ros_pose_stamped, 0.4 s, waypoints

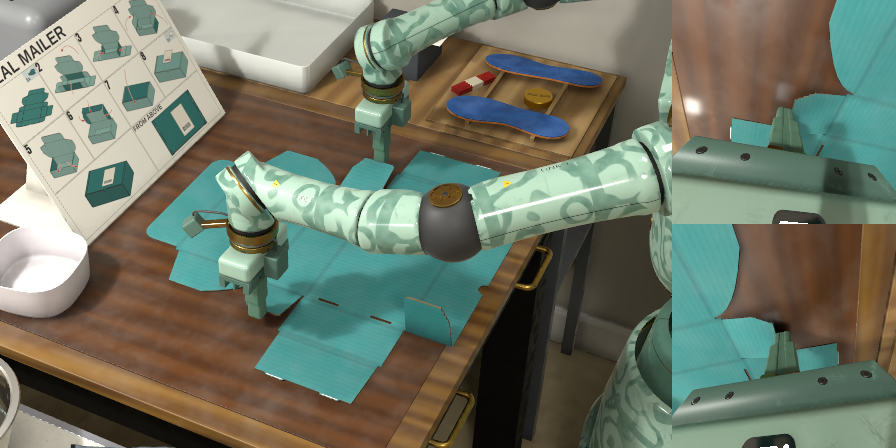R 607 -80 32, 0 -2 -100, -13 -99 2, 0. L 659 332 33, 0 4 -100, -12 -99 -4, 0. Base. Camera 168 1358 1101, 26 -73 -63, -94 -33 -1
right_pose: {position: {x: 0.6070, y: -0.0800, z: 0.0324}, orientation: {x: 0.998, y: -0.064, z: 0.003, w: 0.012}}
right_gripper: {position: 0.0000}
left_pose: {position: {x: 0.6595, y: 0.3320, z: 0.0330}, orientation: {x: -0.998, y: 0.061, z: 0.003, w: 0.018}}
left_gripper: {position: 0.0000}
base: {forward: 0.0000, left: 0.0000, turn_left: 0.000}

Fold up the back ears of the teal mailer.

right_pose: {position: {x: 0.6048, y: -0.0880, z: 0.0379}, orientation: {x: 0.998, y: -0.065, z: 0.003, w: 0.002}}
left_pose: {position: {x: 0.6616, y: 0.3400, z: 0.0380}, orientation: {x: -0.998, y: 0.065, z: 0.004, w: 0.005}}
base: {forward: 0.0001, left: 0.0001, turn_left: 0.000}
